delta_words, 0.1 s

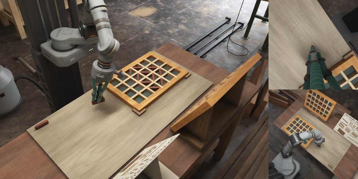R -179 871 847, -25 96 -11, -76 -13 63, 15. Base. Camera 963, 0 69 72, 100 -1 0

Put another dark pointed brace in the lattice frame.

R right 46 away 31 cw 5 tipright 1 close 6 B500500500
